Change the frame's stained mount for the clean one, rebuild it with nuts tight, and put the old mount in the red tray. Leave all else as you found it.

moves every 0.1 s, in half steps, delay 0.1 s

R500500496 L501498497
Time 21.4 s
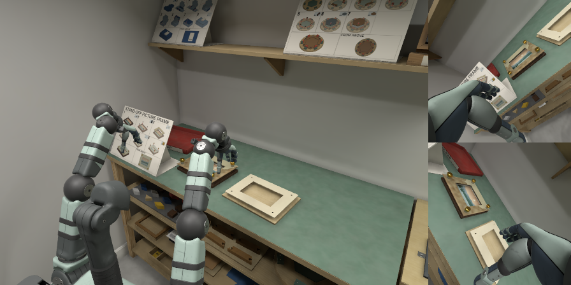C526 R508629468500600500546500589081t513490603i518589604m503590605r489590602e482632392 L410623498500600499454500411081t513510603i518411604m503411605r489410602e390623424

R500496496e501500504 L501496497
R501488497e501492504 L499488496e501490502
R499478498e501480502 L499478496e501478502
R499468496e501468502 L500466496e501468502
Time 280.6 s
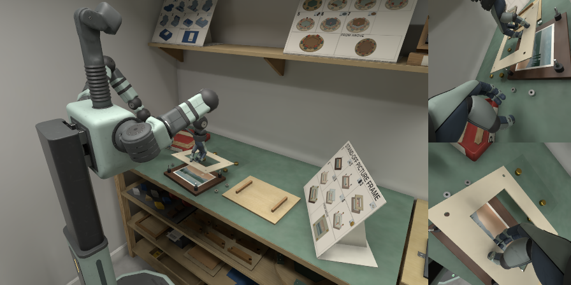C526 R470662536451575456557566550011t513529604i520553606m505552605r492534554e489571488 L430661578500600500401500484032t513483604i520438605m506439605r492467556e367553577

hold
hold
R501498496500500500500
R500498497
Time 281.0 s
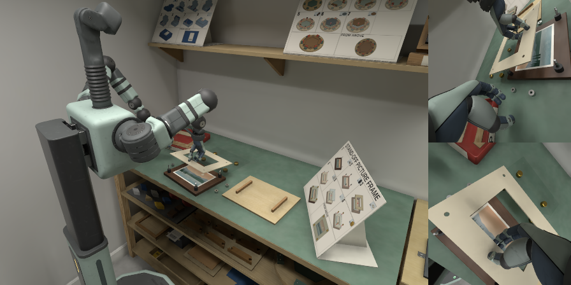C526 R470662536450576457557565550011t513529605i520553606m505552605r492534554e489571488 L430661578500600500401500484032t513483604i520438605m506439605r492467556e367553577

hold
hold
hold
hold
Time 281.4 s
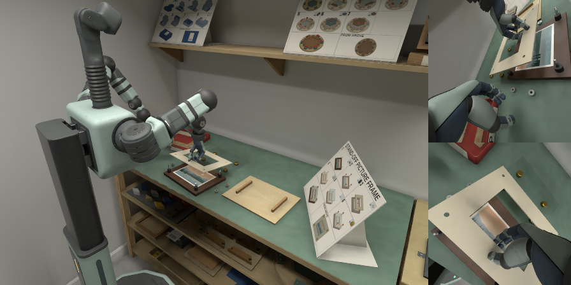C526 R470662536450576457557565550011t513529605i520553606m505552605r492534554e489571488 L430661578500600500401500484032t513483604i520438605m506439605r492467556e367553577

hold
R501500496
hold
R501498496
hold
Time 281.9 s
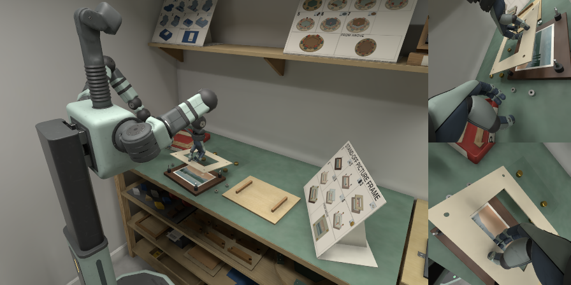C526 R470663536450576457557565550011t513529605i520553606m505552605r492534554e489571488 L430661578500600500401500484032t513483604i520438605m506439605r492467556e367553577

hold
hold
R490506485504500496500
R478514474507502493500
R474516467508502491500
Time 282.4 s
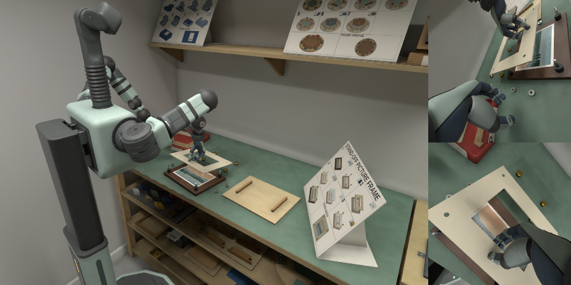C526 R469664535452577459558563551011t513529605i520553606m505552605r492534554e491571487 L430661578500600500401500484032t513483604i520438605m506439605r492467556e367553577

R471514467508502491500
R474514470508502491500
R478514474508502491500
R482510478505500494500
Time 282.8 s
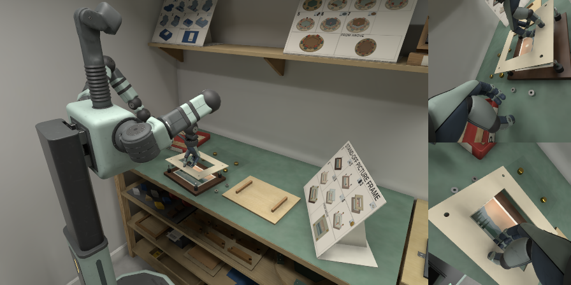C526 R463667529457583464563556553011t513529605i520553606m505552605r492534554e492571485 L430661578500600500401500484032t513483604i520438605m506439605r492467556e367553577

R488508483506500497500
R494506489
R497506494
R500506497
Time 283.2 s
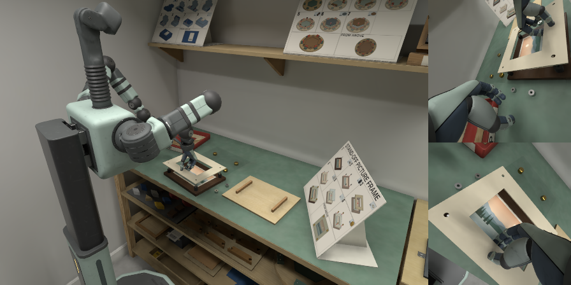C526 R461669526458585467564553555011t513529605i520553606m505552605r492534554e493572485 L430661578500600500401500484032t513483604i520438605m506439605r492467556e367553577

R500508497
R500508497
R499508499
R499508499
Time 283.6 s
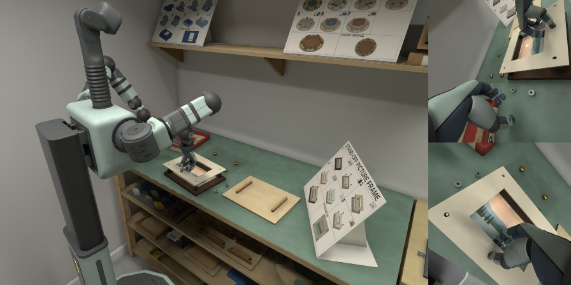C526 R461671526458584467564554555011t513529605i520553606m505552605r492534554e493573485 L430661578500600500401500484032t513483604i520438605m506439605r492467556e367553577

R500508497
R500508497
R500506497
R500504497
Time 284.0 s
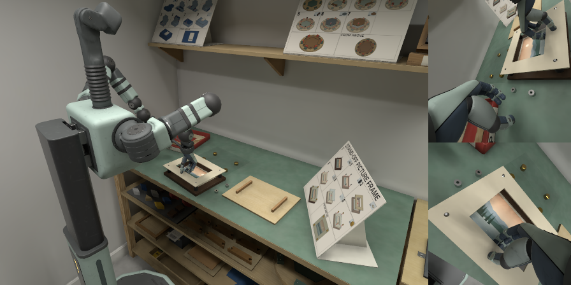C526 R461673526458584467564554555011t513529605i520553606m505552605r492534554e493575486 L430661578500600500401500484032t513483604i520438605m506439605r492467556e367553577

hold
hold
R498500496
hold
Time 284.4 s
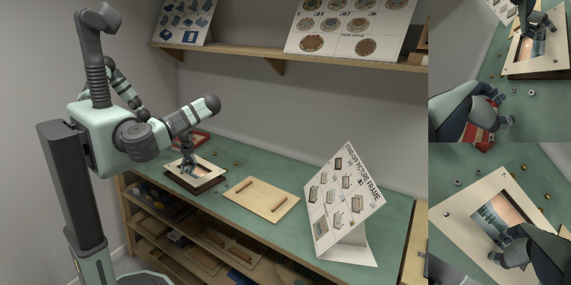C526 R461674526458584467564554555011t513529605i520553606m505552605r492534554e493575486 L430661578500600500401500484032t513483604i520438605m506439605r492467556e367553577

R500500494
R503500497
hold
R501500499
